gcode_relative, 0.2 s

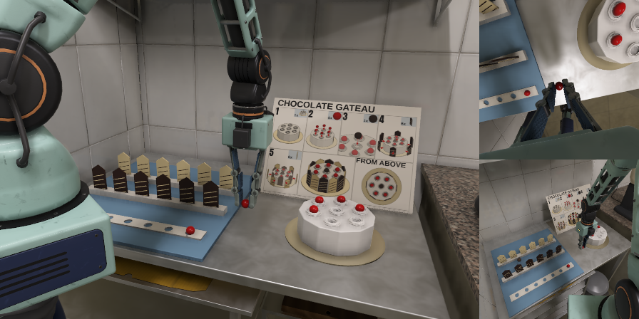R 448 67 912, 0 1 -100, 56 -83 0, 18. Base. Camera -16 -477 1251, 60 73 -33, 78 -63 2

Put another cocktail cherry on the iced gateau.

G91 G1 X37.5 Y-40.9 Z10.4 A0.0 B0.0 C0.0 S17.2
